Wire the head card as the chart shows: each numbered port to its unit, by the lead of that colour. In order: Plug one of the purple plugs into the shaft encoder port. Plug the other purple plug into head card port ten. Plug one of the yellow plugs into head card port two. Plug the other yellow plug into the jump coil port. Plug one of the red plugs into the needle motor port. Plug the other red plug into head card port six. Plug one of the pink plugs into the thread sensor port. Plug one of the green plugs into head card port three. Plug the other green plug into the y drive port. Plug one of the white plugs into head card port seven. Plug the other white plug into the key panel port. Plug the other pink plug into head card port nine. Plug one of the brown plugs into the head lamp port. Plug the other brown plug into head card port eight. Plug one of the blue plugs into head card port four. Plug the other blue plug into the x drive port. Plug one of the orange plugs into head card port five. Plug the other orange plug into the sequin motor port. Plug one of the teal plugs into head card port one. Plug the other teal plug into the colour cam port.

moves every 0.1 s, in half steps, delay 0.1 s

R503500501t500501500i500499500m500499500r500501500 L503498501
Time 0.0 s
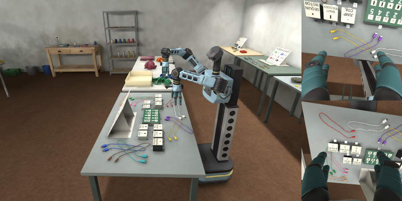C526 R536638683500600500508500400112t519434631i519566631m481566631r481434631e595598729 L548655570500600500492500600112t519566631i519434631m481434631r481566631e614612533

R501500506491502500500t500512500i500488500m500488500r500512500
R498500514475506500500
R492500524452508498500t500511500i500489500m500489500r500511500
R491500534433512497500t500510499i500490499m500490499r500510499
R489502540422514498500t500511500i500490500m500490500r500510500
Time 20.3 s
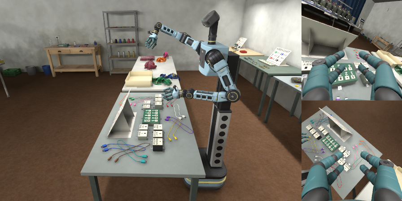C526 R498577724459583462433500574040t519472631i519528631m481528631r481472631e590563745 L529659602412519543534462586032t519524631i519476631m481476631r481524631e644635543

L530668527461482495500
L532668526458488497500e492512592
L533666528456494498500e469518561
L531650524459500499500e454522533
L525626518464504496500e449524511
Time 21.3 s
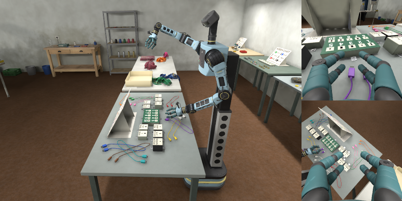C526 R498577723459583462433500574040t519472631i519528631m481528631r481472631e590563745 L537708610409534524526500597032t519524631i519476631m481476631r481524631e640642568

hold
L502526499500508500500e469510467
L503552496500516500500e437518440
L503564492500516500500e427518439
L501556488e439514462
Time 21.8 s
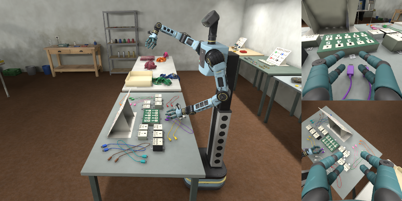C526 R498577724459583462433500574040t519472631i519528631m481528631r481472631e590563745 L537712611410534529531500595032t519524631i519476631m481476631r481524631e637643565

L503538492e461508486
L503522496
L504510498
L502504499
hold
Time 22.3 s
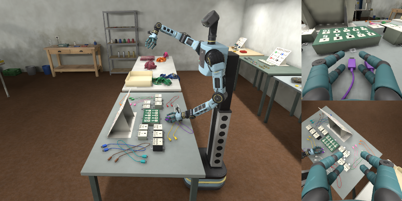C526 R498577724459583462433500574040t519472631i519528631m481528631r481472631e590563745 L537719610411534531533500594032t519524631i519476631m481476631r481524631e628645560

hold
Lt500494500i500505500m500505500r500495500
hold
Lt500494500i500505500m500505500
Lt500494500i500505500m500506500r500494500
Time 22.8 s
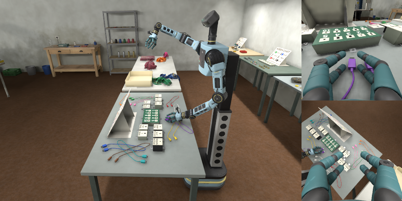C526 R498577724459583462433500574040t519472631i519528631m481528631r481472631e590563745 L537719610411534531533500594023t519519631i519480631m481479631r481521631e628645560

Lt500494500i500505500m500506500r500494500
Lt500494500i500505500m500506500r500494500
Lt500494500i500505500m500506500r500494500
Lt500494500i500505500m500507500r500493500
Lt500494500i500505500m500502499r500498499
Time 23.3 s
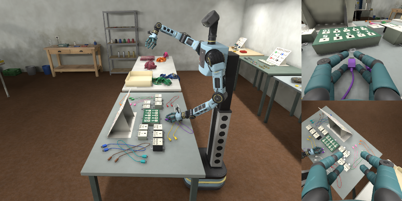C526 R498577724459583462433500574040t519472631i519528631m481528631r481472631e590563745 L537719610411534531533500594008t519510631i519486631m481483632r481517632e628645560

Lt500495500i500505500
Lt500503500i500501500m500507498r500493498
Lm500508499r500492499
L502500499m500509499r500491499
L502496499m500510498r500490498
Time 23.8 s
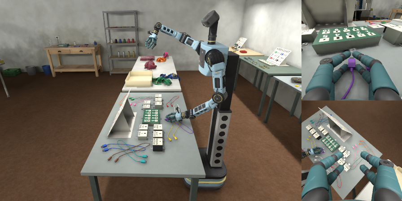C526 R498577724459583462433500574040t519472631i519528631m481528631r481472631e590563745 L537719610411534531533500594004t519510631i519490631m481484633r481516633e628645560

L502488499m500511497r500489497
L501474497m500512496r500488496
L501460497m500513496r500487496
L502448499m500513495r500486495
L502440499m500514495r500485495
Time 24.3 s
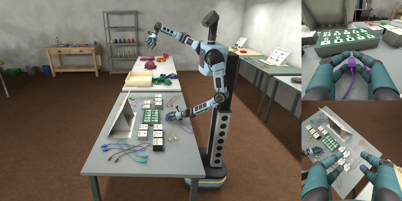C526 R498577724459583462433500574040t519472631i519528631m481528631r481472631e590563745 L537715610412534531533500594005t519511631i519490631m481484633r481516633e631644559

L502454499m500515494r500485494
Lm500516494r500484494
L501490497m500517493r500483493
Lm500518492r500482492
Lr500481492
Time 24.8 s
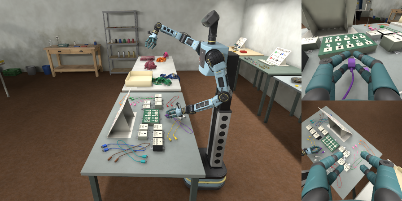C526 R498577724459583462433500574040t519472631i519528631m481528631r481472631e590563745 L537708610411534531533500594005t519511631i519490631m481485633r481515633e637643560

Lm500519491r500481491
L503496496m500520491r500480491
L499478489509502500500m500521490r500479490
L494454476520504499500m500522490
L487422457532512492500r500478490
L481394442544522484500m500523489r500477489
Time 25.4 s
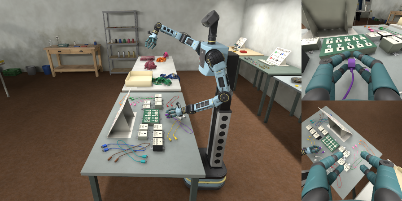C526 R498577724459583462433500574040t519472631i519528631m481528631r481472631e590563745 L537705609412533533534496594005t519511631i519490631m481485632r481515632e638642557

L477382440546530471500m500524489
L477384442542534460500m500525488r500476488
L474396446529534447500m500525488r500475488
L471410445516530440500m500526487r500474487e416424383
L471428445503522433500m500527487e423438418
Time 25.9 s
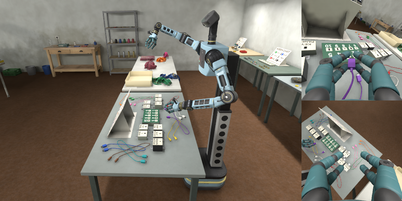C526 R498577723459583462433500574040t519472631i519528631m481528631r481472631e590563745 L533684597427538557545463581005t519511631i519490631m481485632r481515632e630631527

L469446442493512431500m500528486r500473486
L468466435488498430500m500528485r500472485
L469480433485488429500m500529485
L471492432486476430500m500530484r500471485
L473498431488468434500r500470484
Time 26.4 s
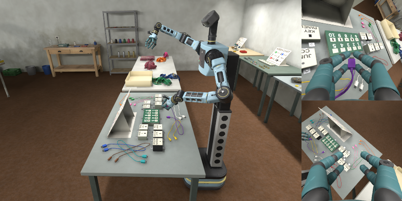C526 R498577723459583462433500574040t519472631i519528631m481528631r481472631e591563745 L527675586457567561528446579005t519511631i519490631m481485632r481515632e616622515

L475502432490460438500m500531483
L478504432492456441500m500532482r500469483
L481504433493452443500
L482504435495450446500m500533481r500468482
L484504434494446449500r500467482
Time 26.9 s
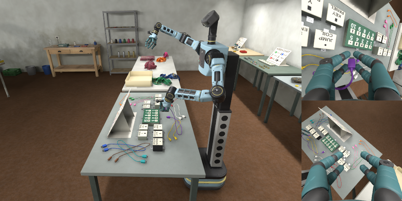C526 R498577723459583462433500574040t519472631i519528631m481528631r481472631e591563745 L522675572477585548482448583005t519511631i519490631m481485632r481515632e605621515

L485506433495444451500m500534480r500467481
L486506430494442454500m500535479r500466480
L487508432496440457500
L489512431497440459500m500536478r500465479
L489518431496438462500e475506513
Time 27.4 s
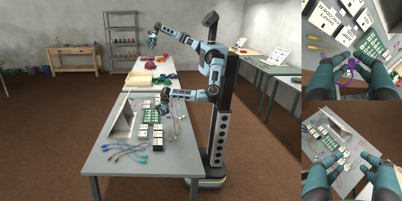C526 R498577723459583462433500574040t519472631i519528631m481528631r481472631e591563745 L519677558491592539435465568005t519511631i519490631m481485632r481515632e598620516

L491524430494438463500m500537477r500464478e474508516
L492530432495436464500m500538476r500464477
L493538434495436464500r500463477
L493548434494436467500m500539475r500463476
L492552437491446475500r500462476
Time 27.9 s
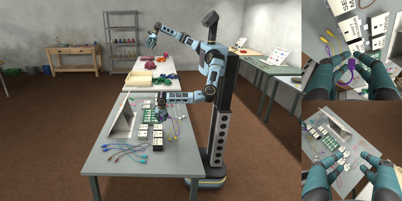C526 R498577723459583462433500574040t519472631i519528631m481528631r481472631e591563745 L517682544500594535406488532005t519511631i519490631m481485632r481515632e593621519

L490552442490460485500
L495538460490478494500r500461475
L498522479493490499500
hold
hold
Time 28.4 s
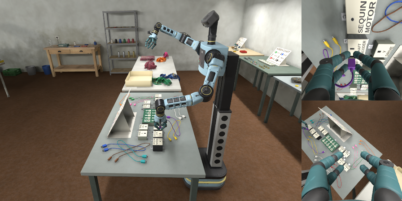C526 R498577723459583462433500574040t519472631i519528631m481528631r481472631e591563745 L515692533502595531400501505005t519511631i519490631m481485632r481514632e589622522

L502498499
hold
hold
hold
L500498500
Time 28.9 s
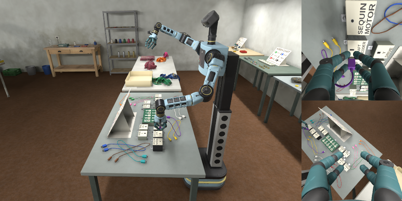C526 R498577723459583462433500574040t519472631i519528631m481528631r481472631e591563745 L515692533502595530400500505005t519511631i519490631m481485632r481514632e589622522

hold
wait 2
L503516501503500501500
L502534504504500500500
L502550504
L502552504504500498500
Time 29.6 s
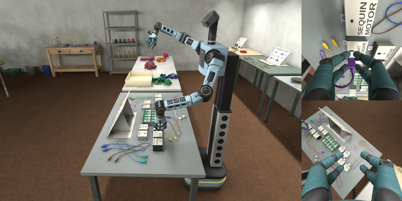C526 R498577723459583462433500574040t519472631i519528631m481528631r481472631e591563745 L515695533502595532400500505005t519511631i519490631m481485632r481514632e588622523

L503542501
L503526501
L503514501
L503510501
L502508499
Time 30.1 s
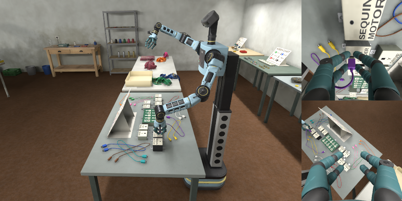C526 R498577723459583462433500574040t519472631i519528631m481528631r481472631e591563745 L515702534503594533400501505005t519511631i519490631m481485632r481514632e585624527

L504506498498500501500
L502502499487500500500
L503500501474500502500
L502498504465500502500
L503498505463500503500
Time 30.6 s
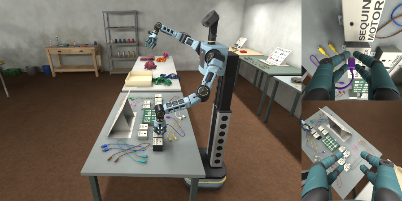C526 R498577723459583462433500574040t519472631i519528631m481528631r481472631e591563745 L515702534502597525400501505005t519511631i519490631m481485632r481514632e586624526

L502498504472500503500
hold
hold
hold
hold
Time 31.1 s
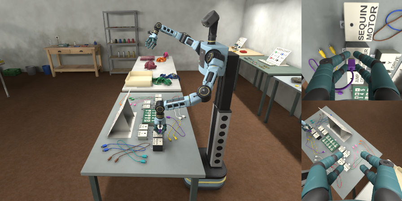C526 R498577724459583462433500574040t519472631i519528631m481528631r481472631e591563745 L515702534501599511400500505005t519511631i519490631m481485632r481514632e588624525

L502506495
L503510492
L503516492
L501520493
L502522495
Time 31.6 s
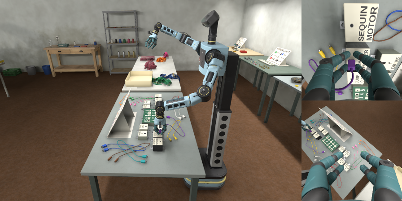C526 R498577724458583462433500574040t519472631i519528631m481528631r481472631e591563745 L515702534501599511400500505005t519511631i519490631m481485632r481514632e587624525

L502522495
L502520495497500499500
hold
hold
hold
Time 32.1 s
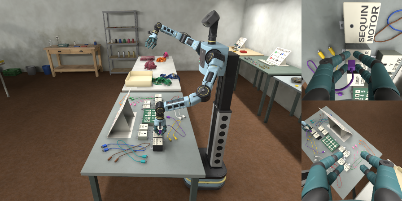C526 R498577724458583462433500574040t519472631i519528631m481528631r481472631e590563745 L515704534501599512400500505005t519511631i519490631m481485632r481514632e587625526

L503504496
L503496496
L503494496
hold
L503494496
L503496496
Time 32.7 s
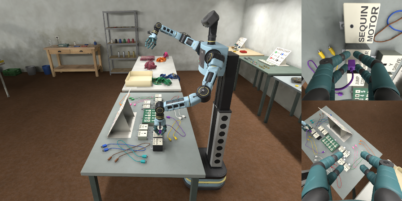C526 R497577723459583462433500574040t519472631i519528631m481528631r481472631e590563745 L515704534501599511400501505005t519511631i519490631m481485632r481514632e587624525

L501500497
L501504497t500506500i500494500m500534478r500466478
Lt500517500i500482500m500523484r500478484
Li500483500m500520485r500481485
Lm500517487r500483487
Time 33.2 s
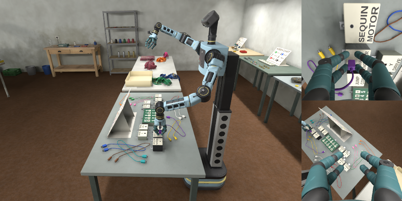C526 R498577724459583462433500574040t519472631i519528631m481528631r481472631e591563745 L515704534501599511400501505016t519516632i519484631m481485632r481515632e587624526

Lm500515489r500485489
Lm500513492r500488492
L503496496m500511493r500490493
Lm500509495r500492496
Lm500507497r500494497
